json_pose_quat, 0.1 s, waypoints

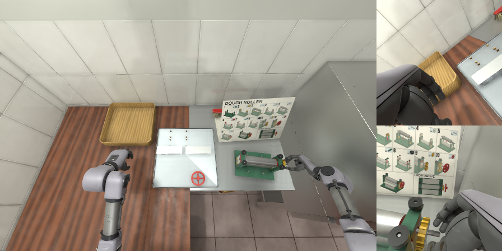R 403 -558 107, 5 45 -89, 96 -27 -8, 25, tips 15 27 125, 22 68 126, 5 65 126, -11 40 66, -27 37 60. L 390 291 218, 0 0 -100, -100 0 0, 33, tips 15 -23 124, 23 -71 126, 5 -71 126, -11 -40 66, -27 -37 59. Base. Head 0 63. Camera 223 0 939, 45 0 -89, 0 -100 0
{"right": {"position": [0.403, -0.558, 0.107], "rotation": [0.169, -0.781, -0.580, -0.156], "gripper": 0.025, "thumb": [0.015, 0.027, 0.125], "index": [0.022, 0.068, 0.126], "middle": [0.005, 0.065, 0.126], "ring": [-0.011, 0.040, 0.066], "little": [-0.027, 0.037, 0.060]}, "left": {"position": [0.390, 0.291, 0.218], "rotation": [0.001, 0.708, -0.706, 0.000], "gripper": 0.033, "thumb": [0.015, -0.023, 0.124], "index": [0.023, -0.071, 0.126], "middle": [0.005, -0.071, 0.126], "ring": [-0.011, -0.040, 0.066], "little": [-0.027, -0.037, 0.059]}, "base": [0.000, 0.000, 0.000], "head": [-0.001, 1.099]}

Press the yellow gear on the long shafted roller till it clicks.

{"right": {"position": [0.402, -0.557, 0.106], "rotation": [0.161, -0.788, -0.575, -0.153], "gripper": 0.012, "thumb": [0.016, 0.038, 0.122], "index": [0.021, 0.059, 0.124], "middle": [0.005, 0.059, 0.124], "ring": [-0.011, 0.040, 0.065], "little": [-0.027, 0.037, 0.058]}, "left": {"rotation": [0.001, 0.706, -0.709, 0.001], "middle": [0.005, -0.071, 0.125], "ring": [-0.012, -0.041, 0.065], "little": [-0.027, -0.038, 0.059]}, "head": [0.009, 1.099]}
